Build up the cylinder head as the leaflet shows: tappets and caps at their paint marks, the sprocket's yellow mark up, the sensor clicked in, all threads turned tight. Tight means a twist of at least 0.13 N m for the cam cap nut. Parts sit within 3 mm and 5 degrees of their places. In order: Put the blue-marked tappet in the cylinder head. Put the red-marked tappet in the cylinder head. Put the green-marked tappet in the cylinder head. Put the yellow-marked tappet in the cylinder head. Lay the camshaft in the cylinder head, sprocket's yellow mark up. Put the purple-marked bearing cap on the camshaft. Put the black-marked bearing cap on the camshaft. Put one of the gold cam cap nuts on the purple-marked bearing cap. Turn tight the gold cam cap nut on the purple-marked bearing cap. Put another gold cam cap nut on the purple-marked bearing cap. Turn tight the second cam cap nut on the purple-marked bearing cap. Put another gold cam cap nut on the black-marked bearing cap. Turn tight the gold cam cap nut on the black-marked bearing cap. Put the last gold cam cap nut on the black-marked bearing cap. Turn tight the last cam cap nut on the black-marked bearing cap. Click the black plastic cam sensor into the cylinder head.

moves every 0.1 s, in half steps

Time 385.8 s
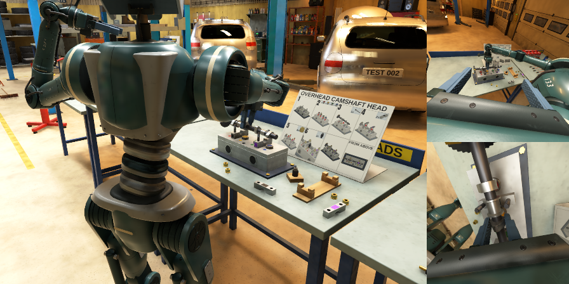C520 R533606573480597486578524558029e547552505 L420506537594531515516500401110e344560531

hold
R498502495
R494510492
R497514493
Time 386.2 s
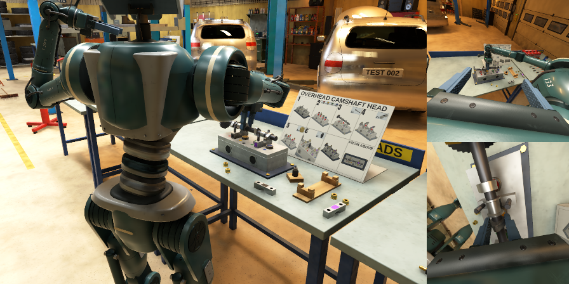C520 R532608572480597486578524558029e548553504 L420506537594531515516500401110e344560531

R499508498
R499506498
R497506499
R499506498
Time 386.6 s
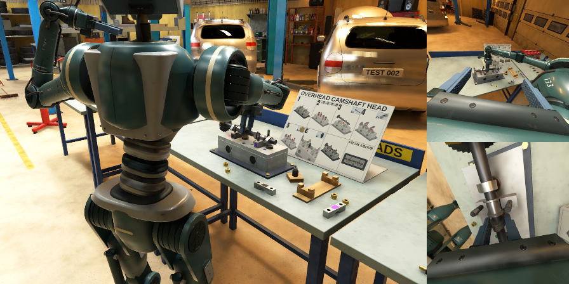C520 R532611572480597486578524558029e548555504 L420506537594531515516500401110e344560531

R500504500
R500504500
R498502501
hold
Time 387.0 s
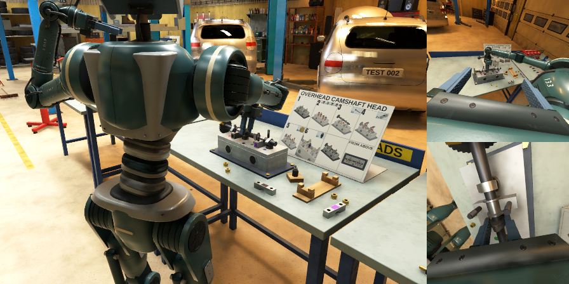C520 R532613572480597486577524559029e547555504 L420506537594531515516500401110e345560531

R499502498
hold
hold
R500492500
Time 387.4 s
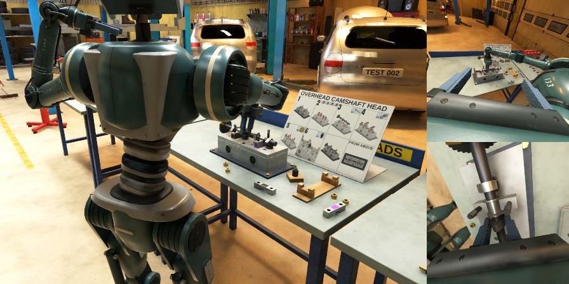C520 R532613572481597486577524559029e547555504 L420506537594531515516500401110e345560531

hold
hold
hold
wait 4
R500492500500500500511
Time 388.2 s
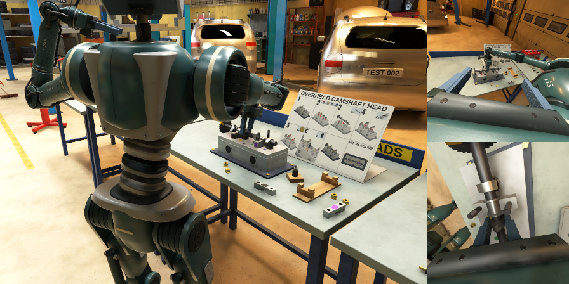C520 R532613572480597486577524559029e547555504 L420506537594531515516500401110e344560531

R499498498
R499502498
hold
hold
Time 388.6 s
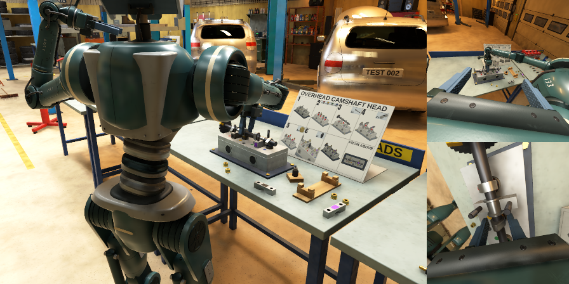C520 R532612572480597486577524559040e547555504 L420506537594531515516500401110e345560531

R501504497503500497500
R502508495507500490500
R506510493511500482500
R509504491517500475500
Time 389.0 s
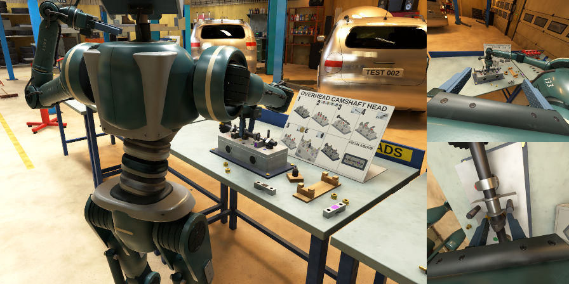C520 R533614571488599491579515560040e551556501 L420506537594531515516500401110e345560531

R509500491521498473500
R509500491523498472494
R507500492522500470500
R508498494522500470500
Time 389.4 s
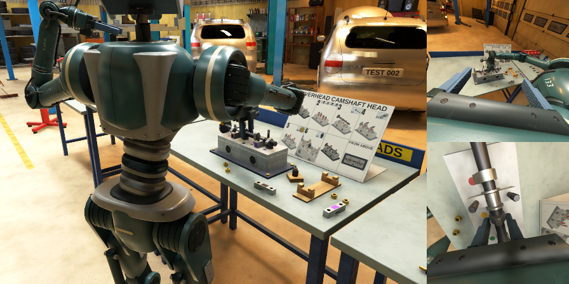C520 R535614569513599509578484560034e558557495 L420506537594531515516500401110e345560531

R508498494522500470500
R507498492522500470500
R508498494522500470500
R508498494523500472500
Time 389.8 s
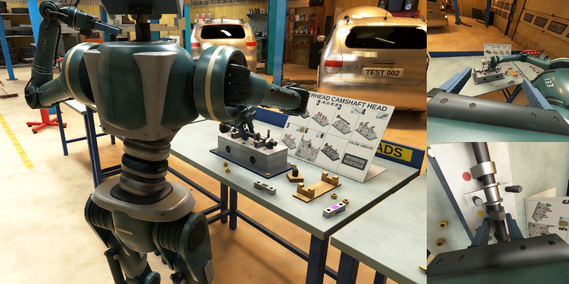C520 R537613568534590526572457555034e561557492 L420506537594531515516500401110e345560531

R507500497521498473500
R505500498517500475500
R503498497513500481500
R505500496509500487500
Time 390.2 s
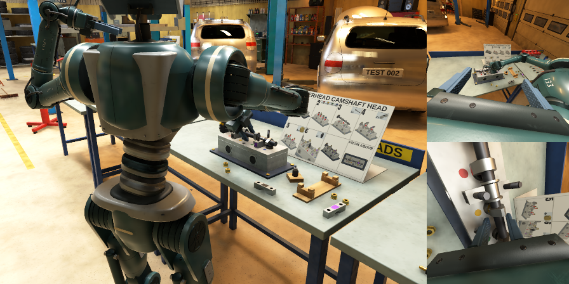C520 R538612568548579537563439549034e561558492 L420506537594531515516500401110e344560531

R505502498506500493500
hold
R504504500499500498500
hold
R504504500499500498494
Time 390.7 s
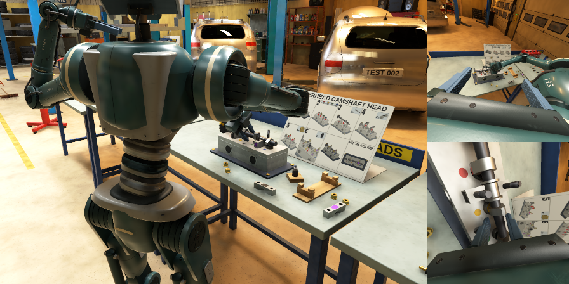C520 R538612567550577539561437547034e562558491 L420506537594531515516500401110e344560531

R506502499499502498500
R509498500501502497500
R505494502501502497500
hold
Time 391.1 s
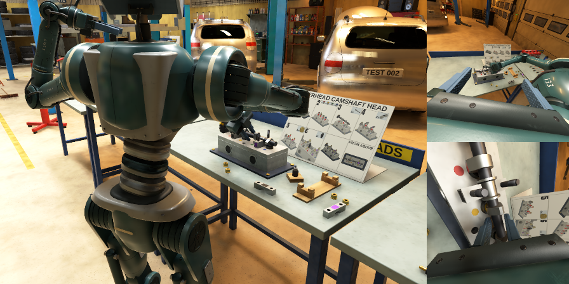C520 R539612567551577539561436546028e562558491 L420506537594531515516500401110e345560531

hold
R500500500500500500486
hold
hold
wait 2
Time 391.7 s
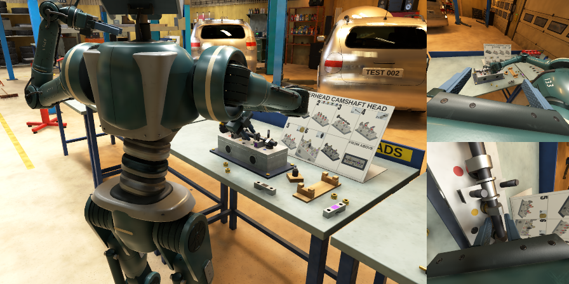C520 R539612568552576538561435546028e561558492 L420506537594531515516500401110e344560531

hold
hold
hold
hold
R500500500497500503492
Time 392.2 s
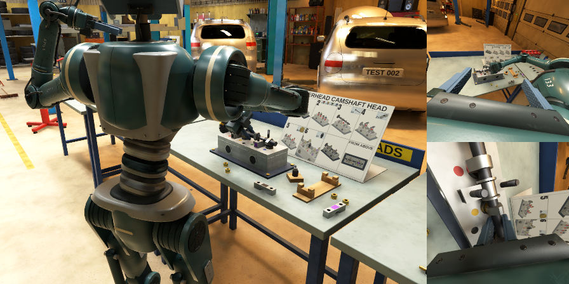C520 R539612567552576538561436546019e561558492 L420506537594531515516500401110e344560531

R500500500494500507500
R500500500489500514500
R499502498483500521500
R497502499480500524500
